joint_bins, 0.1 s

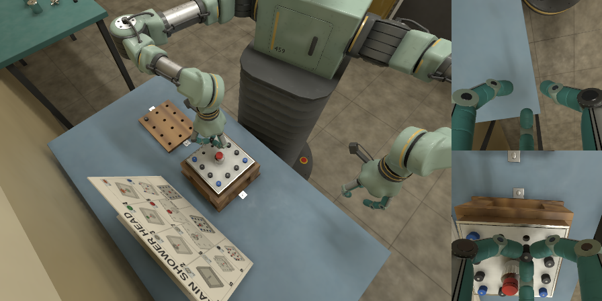R joints 91 30 -91 117 -125 108 94, 423 -98 129, 0 1 -100, -74 67 0, 11, tips 0 -14 132, 11 6 131, -13 7 132. L joints 124 69 -124 127 -112 98 -152, 370 345 169, 0 0 -100, -100 -7 0, 39, tips 0 27 146, 24 -14 147, -24 -14 147. Torso joints 364. Base. Camera 744 160 818, -40 -26 -88, -52 85 -1

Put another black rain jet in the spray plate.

127 128 128 128 127 127 128 0 128 128 128 128 128 128 128 128 128 128 128 128 128 128 128 128 72 128 128 128 128 128 128 128 128 128 128 128 128 128
